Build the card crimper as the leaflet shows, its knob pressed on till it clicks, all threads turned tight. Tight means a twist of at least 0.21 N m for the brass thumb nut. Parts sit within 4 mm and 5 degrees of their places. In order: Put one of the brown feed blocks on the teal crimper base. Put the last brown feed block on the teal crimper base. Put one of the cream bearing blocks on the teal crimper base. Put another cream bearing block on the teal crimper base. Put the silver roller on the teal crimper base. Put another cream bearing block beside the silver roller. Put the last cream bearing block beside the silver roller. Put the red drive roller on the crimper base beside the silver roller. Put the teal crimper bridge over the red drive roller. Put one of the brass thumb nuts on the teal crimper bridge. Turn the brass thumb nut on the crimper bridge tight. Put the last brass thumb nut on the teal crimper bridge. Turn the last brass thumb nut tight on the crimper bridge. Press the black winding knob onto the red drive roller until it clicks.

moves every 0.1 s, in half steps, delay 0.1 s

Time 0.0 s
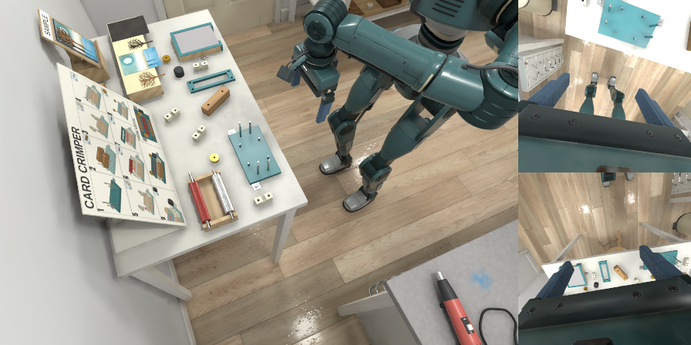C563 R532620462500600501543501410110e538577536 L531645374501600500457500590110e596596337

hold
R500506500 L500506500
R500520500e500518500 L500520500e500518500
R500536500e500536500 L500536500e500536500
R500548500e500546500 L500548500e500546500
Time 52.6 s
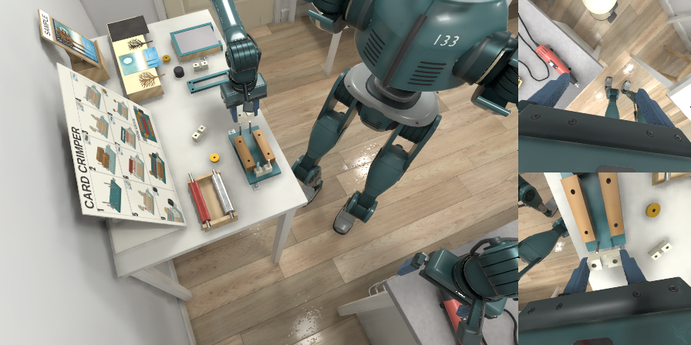C563 R493680390500600500408500462050e474611462 L585658270500600500420500561110e655611295

R499512499
R500510500
R500510500
R500512500
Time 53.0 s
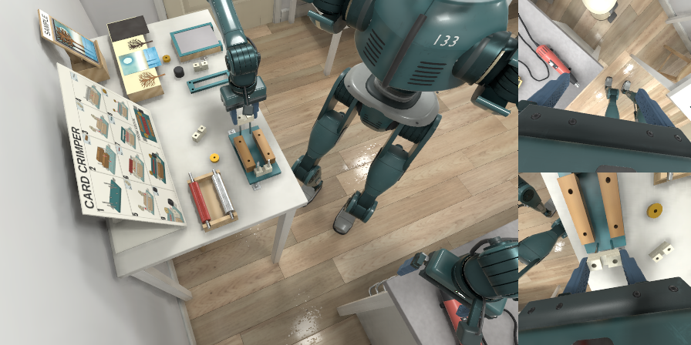C563 R493682390500600500408500462050e474611461 L585658270500600500420500561110e655611295

R500512500
R500510500
R500510500
R500512500
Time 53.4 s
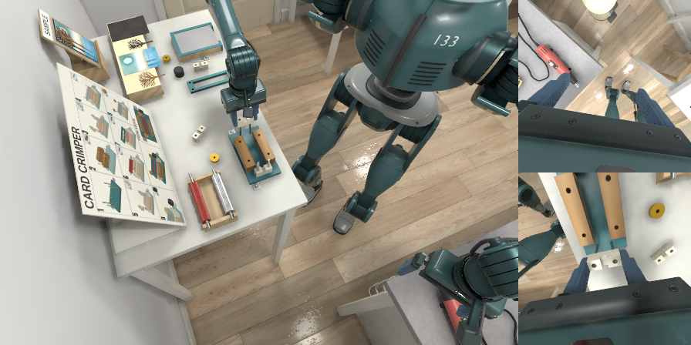C563 R493685390500600500408500462050e474612461 L585658270500600500420500561110e655611295

R500512500
R500512500
R500510500e499496499
R500510500e499496499
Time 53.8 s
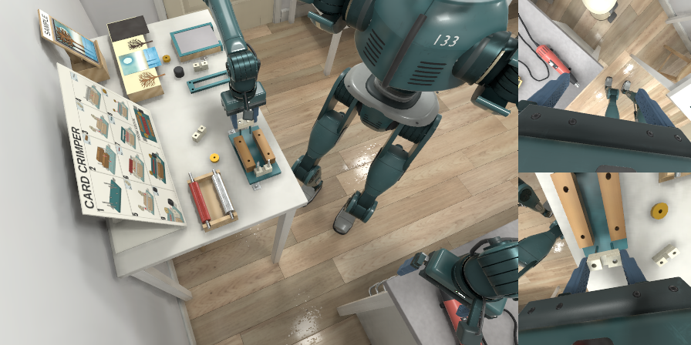C563 R493688390500600500408500462050e473613460 L585658270500600500420500561110e655611295

R500512500e499498499
R500512500
R500512500
R500512500
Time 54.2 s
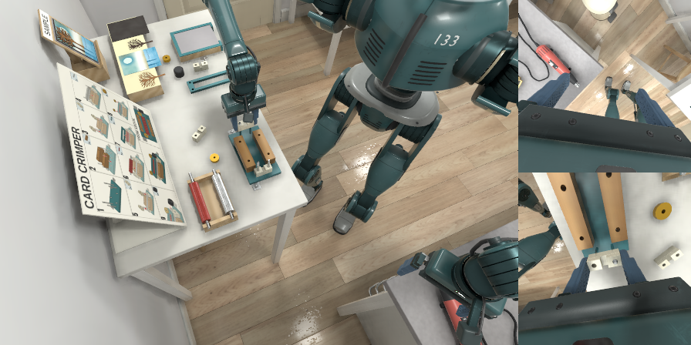C563 R493690390500600500408500462050e473612460 L585658270500600500420500561110e655611295

R500512500
R500510500
R500510500
R500510500
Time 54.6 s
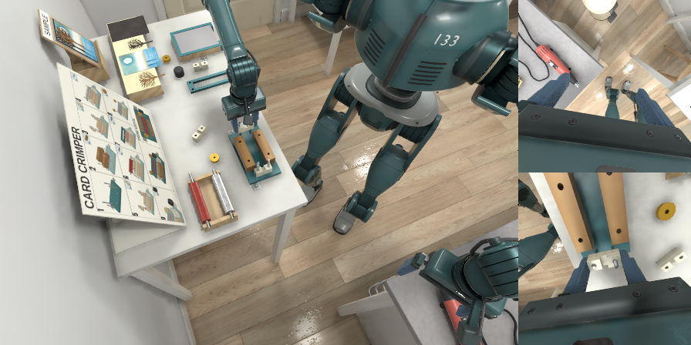C563 R493692390500600500408500462050e473613459 L585658270500600500420500561110e655611295

R500512500
R500512500
R500512500
R500510500
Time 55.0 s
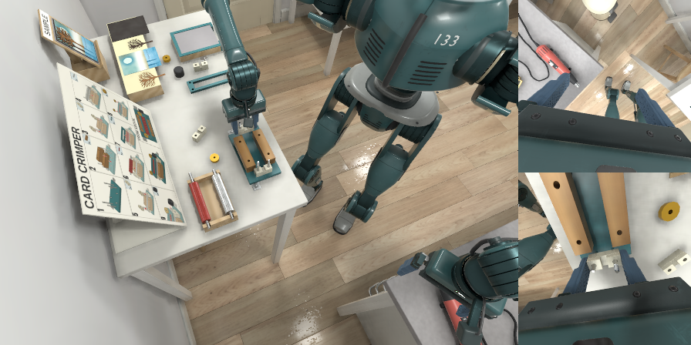C563 R493695390500600500408500462050e473614458 L585658270500600500420500561110e655611295

R500510500
R500512500
R500512500
R500512500
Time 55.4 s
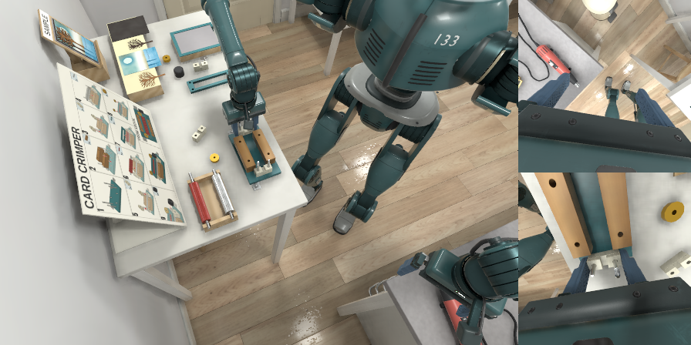C563 R493697390500600500408500462050e472615457 L585658270500600500420500561110e655611295

R500510500
R500510500
R500512500
R500512500
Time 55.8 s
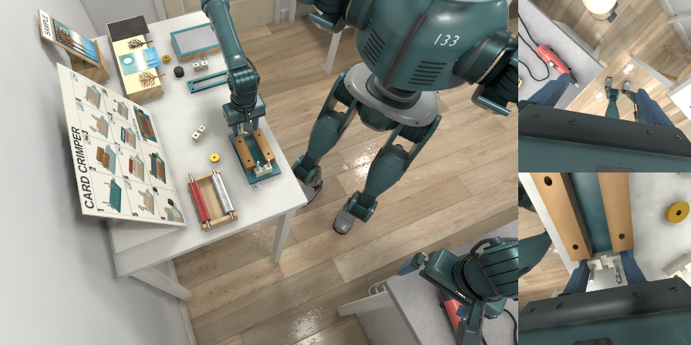C563 R493700390500600500408500462050e472615457 L585658270500600500420500561110e655611295

R500508500
R500506500
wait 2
R500500500
hold
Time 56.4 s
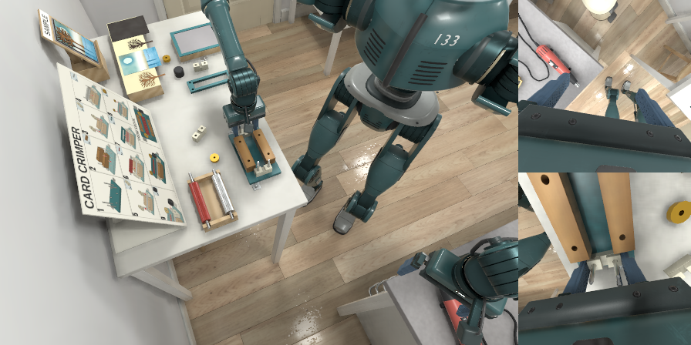C563 R493700390500600500408500462050e472616456 L585658270500600500420500561110e655611295

hold
hold
R500500500500500500511
hold
hold
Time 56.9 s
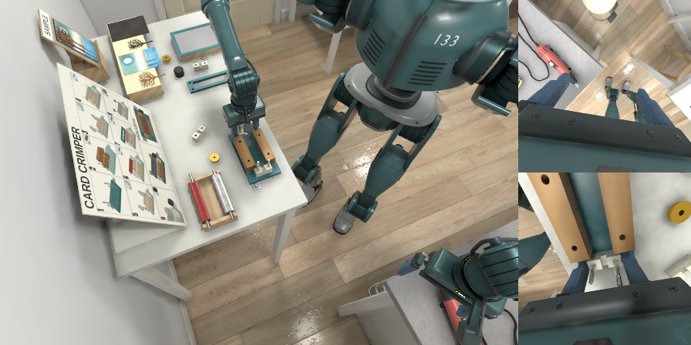C563 R493700390500600500408500462058e472616456 L585658270500600500420500561110e655611295

hold
R500492500
R500474500
R500448500
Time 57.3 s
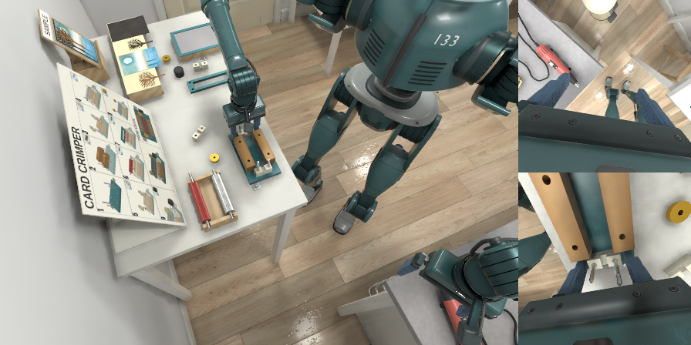C563 R493699390500600500408500462061e472616457 L585658270500600500420500561110e655611295

R500424500
R497412489
R489414460
R480430430501500499487e491462436
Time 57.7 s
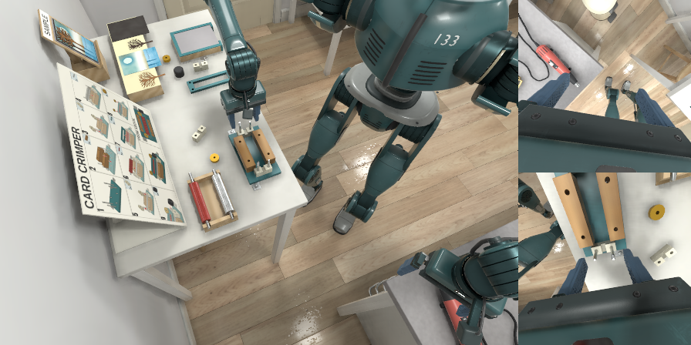C563 R493683389500600500408500462061e473612460 L585658270500600500420500561110e655611295

R472460405e489464411
R467486390e492476397
R465502383e498488391
R465510383499498501500
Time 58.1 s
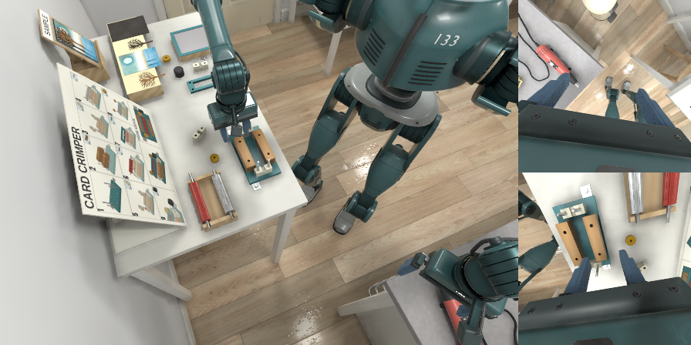C563 R487676368501600501408501462048e472606443 L585658270500600500420500561110e655611295

R467520388
R468534398
R475548419
R483554445
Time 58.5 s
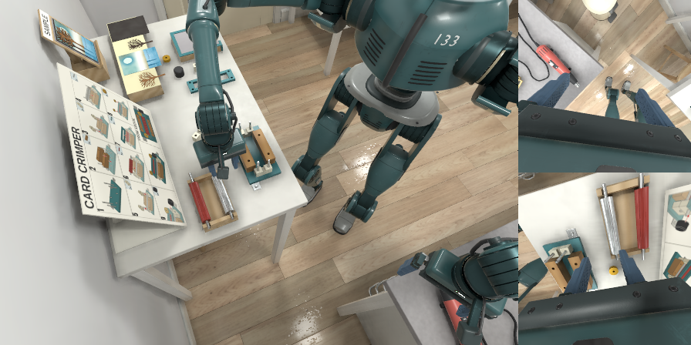C563 R480681345501600501408501461048e474607420 L585658270500600500420500561110e655611295

R489550472
R495538489
R497520497
hold
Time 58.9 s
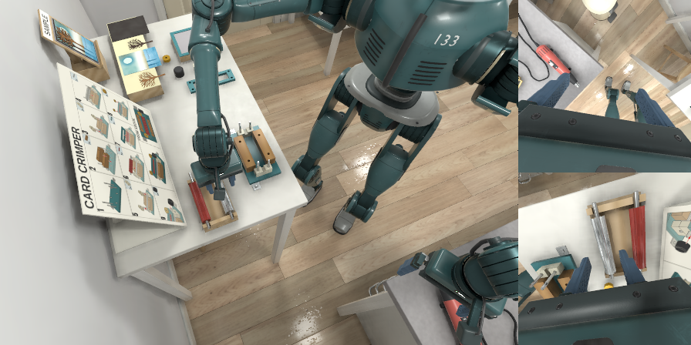C563 R479690339500600500408501461048e476613412 L585658270500600500420500561110e655611295

hold
R500514500
R500528500
R500538500500502500500
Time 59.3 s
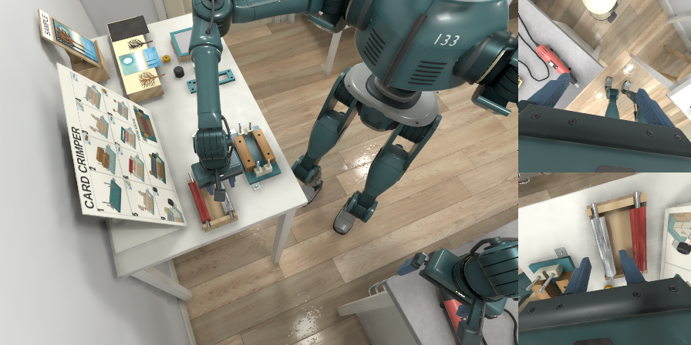C563 R479692339500600500408500461048e476614412 L585658270500600500420500561110e655611295

R500536500
R500532500
R500522500
R499512501
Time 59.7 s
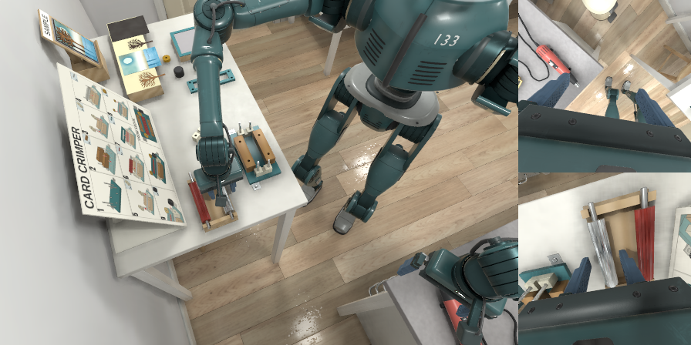C563 R479699339500600500408500462048e476618410 L585658270500600500420500561110e655611295

hold
hold
R500500500500500500460
R500500500500500500460
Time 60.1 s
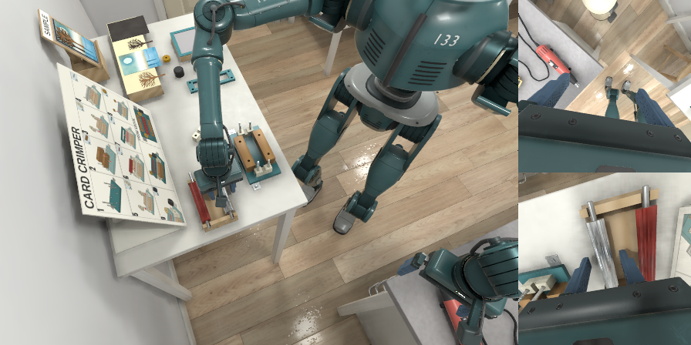C563 R479700339500600500408500462048e477619410 L585658270500600500420500561110e655611295

R500500500500500500460
R500500500500500500465
hold
hold
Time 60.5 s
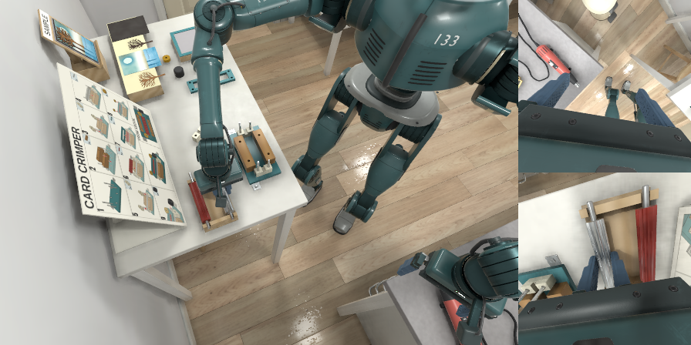C563 R479700339500600500408500462022e477619410 L585658270500600500420500561110e655611295

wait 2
R500480500
R501458501
R508434509e495456515
R518424524e491452534
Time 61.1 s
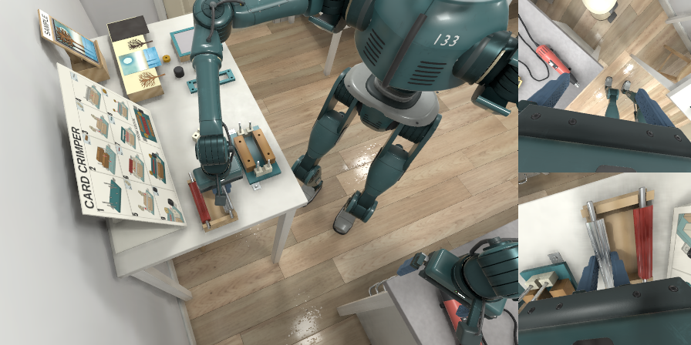C563 R479696339500600500408500462022e476617411 L585658270500600500420500561110e655611295

R532426550e486456552
R545442576
R556460590
R560474595
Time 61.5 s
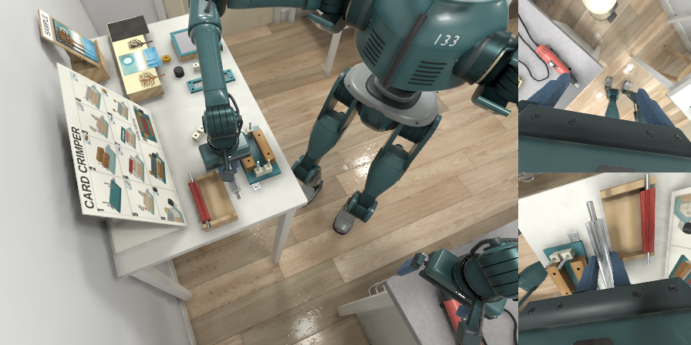C563 R485681349500600500408499462022e473607422 L585658270500600500420500561110e655611295

R560490597
R558504592
R540528564e498508541
R522552534e498514510
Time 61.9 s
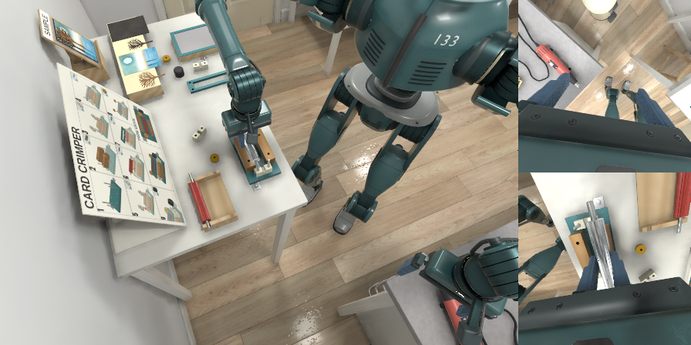C563 R497678369499600499408499462022e471606439 L585658270500600500420500561110e655611295

R508554514
R504542504
R500526500
R500514500
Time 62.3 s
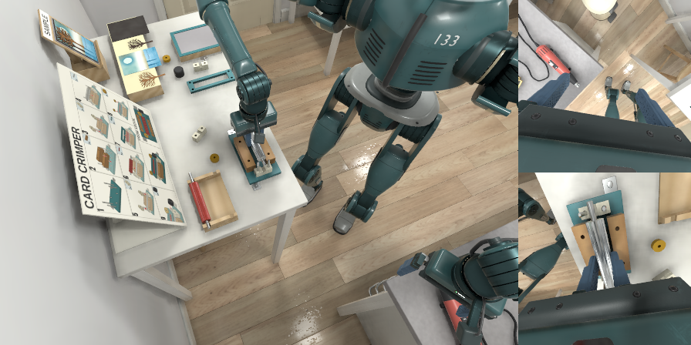C563 R500688374500600500408500462022e471609440 L585658270500600500420500561110e655611295

hold
R500500500
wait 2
R500502500
R500504500
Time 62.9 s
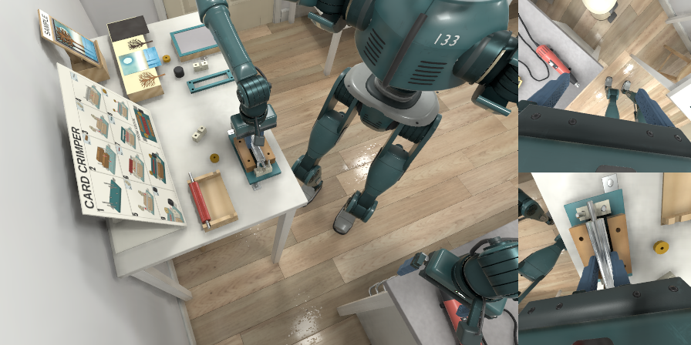C563 R500690374500600500408500462022e471610439 L585658270500600500420500561110e655611295

R500506500
R500508500500498500500
R500508500
R500508500
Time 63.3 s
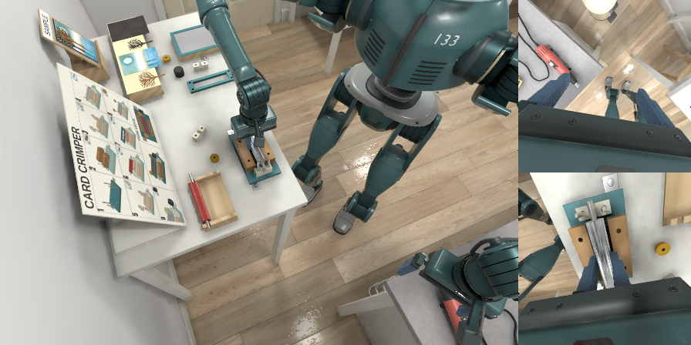C563 R500692374500600500408500461022e471611439 L585658270500600500420500561110e655611295

R500508500
R500508500
R500506500
R500506500
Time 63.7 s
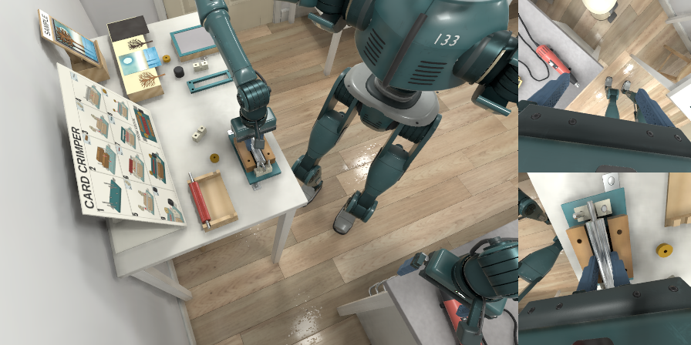C563 R500694374500600500408500461022e471612438 L585658270500600500420500561110e655611295

R500508500
R501508501
R500500500
hold
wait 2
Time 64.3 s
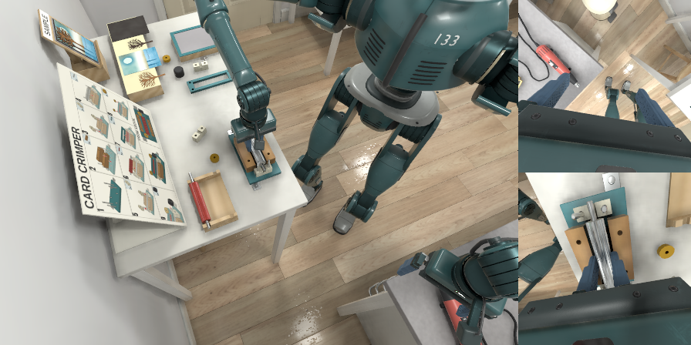C563 R500695374500600500408500461022e471612438 L585658270500600500420500561110e655611295

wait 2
R500500500500500500510
R500500500500500500505
hold
R501484501
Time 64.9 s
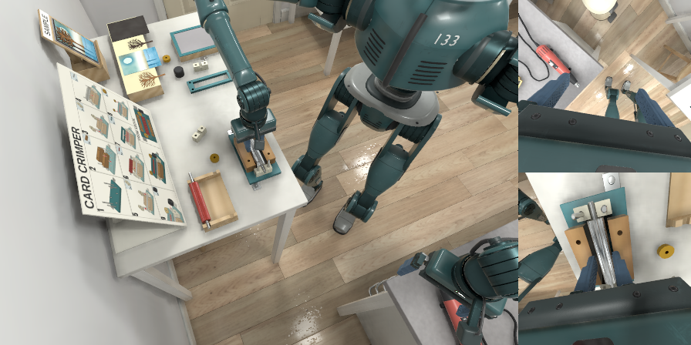C563 R500695374500600500408500461027e471612438 L585658270500600500420500561110e655611295

R501462501
R496436501500496500500
R489416503500492500540
R459424518500482500540
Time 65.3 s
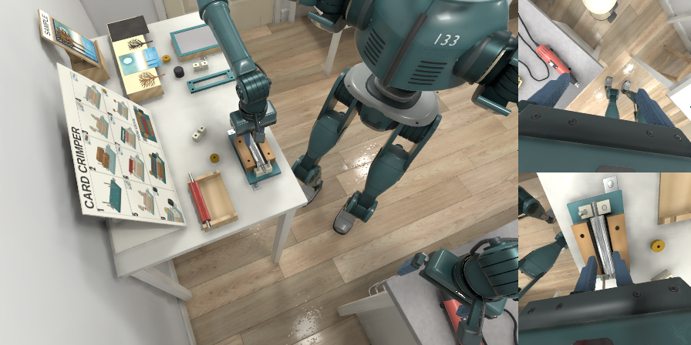C563 R499685374500600500409500459027e471610441 L585658270500600500420500561110e655611295

R420448532500472500540
R393478545500464500539
R385500547501458501500e510512565
R387518545501456501500e509514547
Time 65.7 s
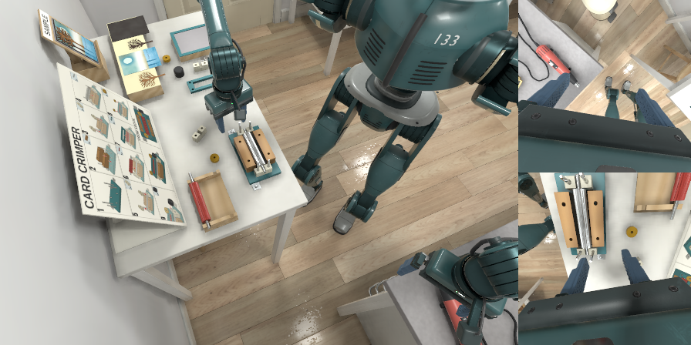C563 R482676381500600499419500441060e472608454 L585658270500600500420500561110e655611295

R392532543501456501500e508512534
R409548538501462501500e504516518
R433560528501470501500
R463558516500478500500
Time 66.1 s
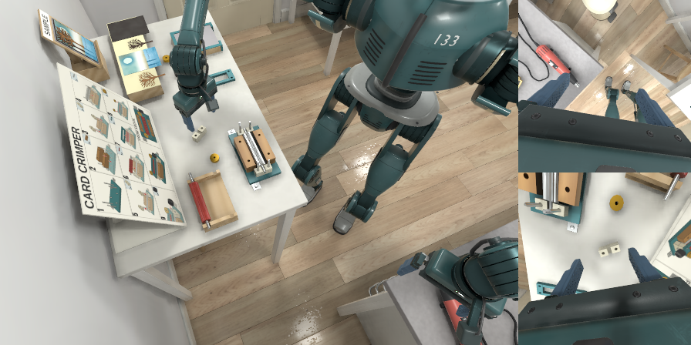C563 R461683389500600500440500420076e474611462 L585658270500600500420500561110e655611295

R483548508500486500500
R493530501499492501500
hold
hold
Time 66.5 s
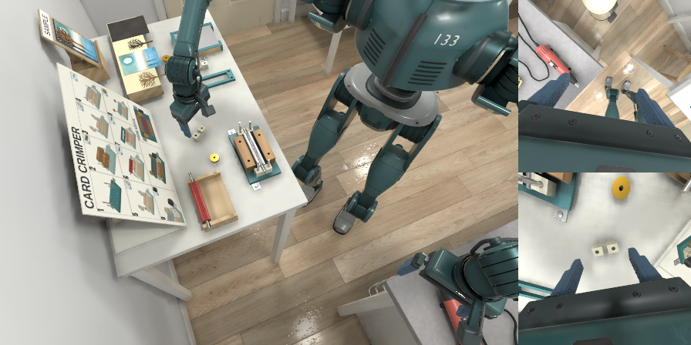C563 R457692391500600500448500415076e473614461 L585658270500600500420500561110e655611295

hold
R500514500
R500530500
R500542500
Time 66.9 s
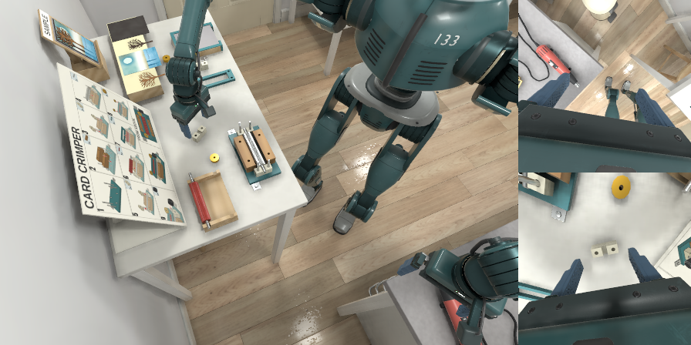C563 R457694391500600500448500415076e473614461 L585658270500600500420500561110e655611295

R500544500
R501538499
R500526500
R500512500
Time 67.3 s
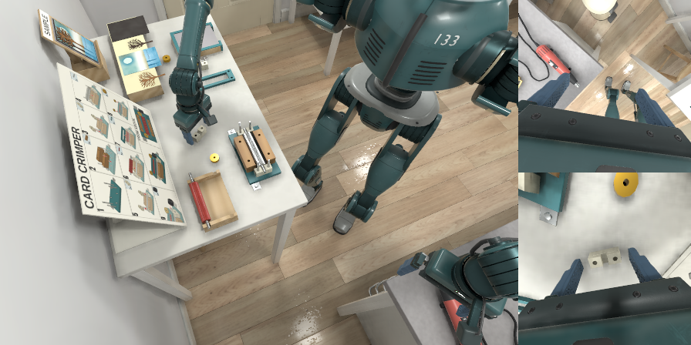C563 R457702391500600500448500415076e473617458 L585658270500600500420500561110e655611295

R500504500
hold
R500500500500500500460
R500500500500500500460
R500500500500500500460
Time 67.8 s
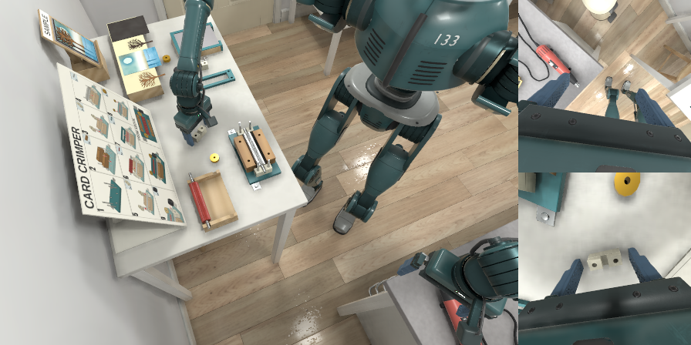C563 R457703391500600500448500415073e473617458 L585658270500600500420500561110e655611295

R500500500500500500460
R500500500500500500460
R500500500500500500490
R500500500500500500490
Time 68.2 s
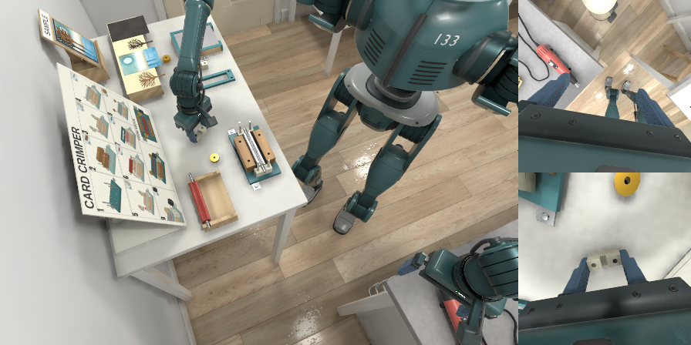C563 R457703391500600500448500415050e473617458 L585658270500600500420500561110e655611295

R500500500500500500490
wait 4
R501480499500502500500
R504456499500504500500
R511434492500510500500
R523424483500516500500e503476506
